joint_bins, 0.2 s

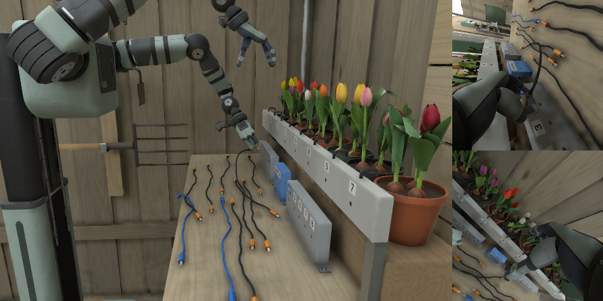R joints 131 -12 73 60 77 -12 -17, 550 82 1209, 0 0 -100, 100 0 0, 81, tips 13 -10 103, 18 89 104, 3 90 105, -11 90 102. L joints 102 1 -35 79 -70 11 -87, 570 226 895, 48 3 -88, -6 100 0, 2, tips 16 -29 90, 15 -48 92, 6 -38 53, -9 -36 47. Torso joints 798. Base. Camera 405 -891 1198, 5 96 -26, 100 -6 -1

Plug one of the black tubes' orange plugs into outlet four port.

128 129 128 129 128 128 128 255 128 128 128 128 128 128 128 128 128 128 128 128 123 133 128 111 124 117 130 0 128 128 128 128 128 128 128 128 128 128 128 128 128 128 128 128
